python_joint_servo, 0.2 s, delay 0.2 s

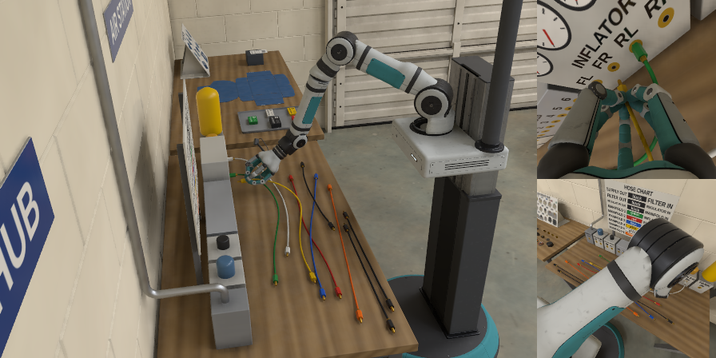R joints 29 58 101 -50 -38 -150, 699 -222 64, 80 9 -59, -60 11 -79, 6, tips 0 -10 140, 10 -4 143, 9 7 142, -9 7 142, -11 -5 143. Torso joints 774. Base. Camera 804 1659 1118, -9 -87 -49, -99 13 -5
arm.servo_j([0.513, 1.007, 1.770, -0.872, -0.671, -2.622])
arm.gripper.move(0.006)
arm.move_thumb(0.000, -0.010, 0.140)
arm.move_index(0.010, -0.004, 0.143)
arm.move_middle(0.009, 0.007, 0.142)
arm.move_ring(-0.009, 0.007, 0.142)
arm.move_little(-0.011, -0.005, 0.143)
torso.move(0.774)
base.move(0.000, 0.000, 0.000)

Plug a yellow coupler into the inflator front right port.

arm.servo_j([0.511, 1.013, 1.761, -0.870, -0.667, -2.618])
arm.gripper.move(0.015)
arm.move_thumb(0.000, 0.006, 0.128)
arm.move_index(-0.020, 0.007, 0.116)
arm.move_middle(-0.012, -0.016, 0.115)
arm.move_ring(0.012, -0.016, 0.115)
arm.move_little(0.018, 0.006, 0.116)
